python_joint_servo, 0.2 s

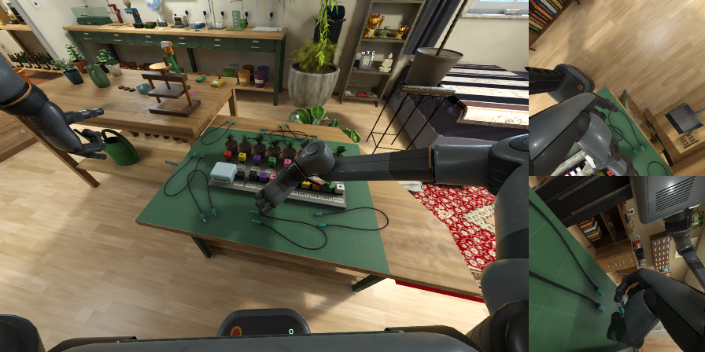R joints 79 64 -103 103 -20 46 34, 447 -5 53, 22 52 -82, -79 60 17, 7, tips 17 30 108, 25 63 109, 6 44 74, -13 40 66. L joints 67 111 -63 97 -65 75 -8, 534 418 258, 80 -21 -57, 57 -7 82, 71, tips 17 13 122, 29 -105 123, 6 -43 75, -13 -40 67. Torso joints 513. Base. Head -1 47. Camera 129 -2 527, 68 -2 -74, -3 -100 0
right.servo_j([1.371, 1.109, -1.789, 1.800, -0.350, 0.798, 0.596])
right.gripper.move(0.007)
right.move_thumb(0.017, 0.030, 0.108)
right.move_index(0.025, 0.063, 0.109)
right.move_middle(0.006, 0.044, 0.074)
right.move_ring(-0.013, 0.040, 0.066)
left.servo_j([1.162, 1.942, -1.093, 1.696, -1.129, 1.306, -0.132])
left.gripper.move(0.071)
left.move_thumb(0.017, 0.013, 0.122)
left.move_index(0.029, -0.105, 0.123)
left.move_middle(0.006, -0.043, 0.075)
left.move_ring(-0.013, -0.040, 0.067)
torso.move(0.513)
base.move(0.000, 0.000, 0.000)
head.move(-0.026, 0.828)

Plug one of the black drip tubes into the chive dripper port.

right.servo_j([1.410, 1.137, -1.776, 1.826, -0.350, 0.819, 0.638])
right.gripper.move(0.008)
right.move_thumb(0.017, 0.029, 0.108)
right.move_index(0.025, 0.064, 0.109)
left.servo_j([1.162, 1.941, -1.093, 1.695, -1.129, 1.307, -0.132])
